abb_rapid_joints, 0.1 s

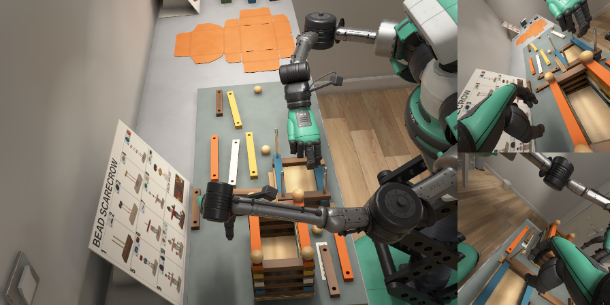R joints 98 31 -79 106 106 -64 -21, 405 68 1013, -1 3 -100, -8 100 3, 27, tips 14 24 124, 25 66 126, 6 67 125, -10 41 58, -21 39 54. L joints 98 38 -69 45 110 -93 -70, 621 272 1024, -1 0 -100, -16 99 0, 44, tips 15 -18 124, 24 -76 126, 7 -76 125, -10 -40 66, -21 -39 60. Torso joints 224. Base. Camera 553 983 1886, 5 -74 -67, -100 2 -10
T_ROB_R: MoveAbsJ [97.9,30.7,-79.0,105.7,106.1,-64.2,-21.1], vmax, fine, tool0;
T_ROB_R: g_MoveTo 26.8;
T_ROB_R: Set_thumb [14.0,24.4,124.4];
T_ROB_R: Set_index [24.9,66.0,126.1];
T_ROB_R: Set_middle [6.2,66.6,125.3];
T_ROB_R: Set_ring [-9.8,40.8,58.1];
T_ROB_R: Set_little [-21.4,38.8,54.2];
T_ROB_L: MoveAbsJ [97.5,37.6,-68.6,45.0,110.2,-93.4,-69.7], vmax, fine, tool0;
T_ROB_L: g_MoveTo 43.6;
T_ROB_L: Set_thumb [14.8,-17.6,124.4];
T_ROB_L: Set_index [23.8,-76.2,125.6];
T_ROB_L: Set_middle [6.6,-76.3,125.3];
T_ROB_L: Set_ring [-9.6,-40.5,66.1];
T_ROB_L: Set_little [-20.9,-38.5,59.7];
Set_torso [224.4];
Set_base [0.0,0.0,0.0];

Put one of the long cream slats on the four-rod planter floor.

T_ROB_R: MoveAbsJ [96.0,35.4,-72.9,103.2,117.0,-76.9,-40.5], vmax, fine, tool0;
T_ROB_R: g_MoveTo 44.3;
T_ROB_R: Set_thumb [15.0,16.9,124.4];
T_ROB_R: Set_index [23.9,75.5,125.6];
T_ROB_R: Set_middle [6.2,76.3,125.3];
T_ROB_R: Set_ring [-9.9,39.9,62.4];
T_ROB_R: Set_little [-20.6,38.9,55.6];
T_ROB_L: g_MoveTo 43.5;
T_ROB_L: Set_index [23.8,-76.3,125.6];
T_ROB_L: Set_middle [6.5,-76.3,125.3];
T_ROB_L: Set_ring [-9.6,-40.4,66.2];
T_ROB_L: Set_little [-20.4,-38.7,59.0];
Set_base [-0.1,0.1,0.0];
